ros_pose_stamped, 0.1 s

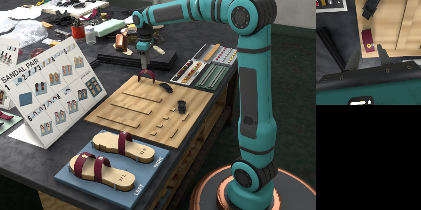R 653 -251 107, 0 -1 -100, -17 99 0, 46. Camera -9 988 805, 36 -75 -55, -90 -43 -1
pose: {position: {x: 0.6526, y: -0.2515, z: 0.1065}, orientation: {x: 0.085, y: -0.996, z: 0.002, w: 0.001}}
gripper: {position: 0.0463}

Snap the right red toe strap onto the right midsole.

pose: {position: {x: 0.6523, y: -0.2515, z: 0.1011}, orientation: {x: 0.085, y: -0.996, z: 0.002, w: 0.001}}
